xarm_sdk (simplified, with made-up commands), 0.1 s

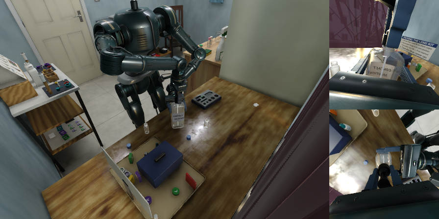R 412 -106 199, 0 -1 -100, -85 52 0, 31. L 419 -115 137, 75 -66 1, -66 -75 -1, 75. Base. Camera 854 -678 744, -53 55 -65, 75 66 -5
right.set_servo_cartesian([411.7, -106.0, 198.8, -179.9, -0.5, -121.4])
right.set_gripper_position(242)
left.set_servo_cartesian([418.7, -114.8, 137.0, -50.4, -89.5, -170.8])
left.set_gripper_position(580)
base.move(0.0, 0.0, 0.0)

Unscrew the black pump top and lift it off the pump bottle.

right.set_servo_cartesian([411.3, -106.8, 198.8, -179.8, -1.0, -121.4])
right.set_gripper_position(551)
left.set_servo_cartesian([420.3, -114.4, 136.6, -84.9, -89.7, -136.1])
left.set_gripper_position(543)
base.move(0.0, -0.1, 0.0)
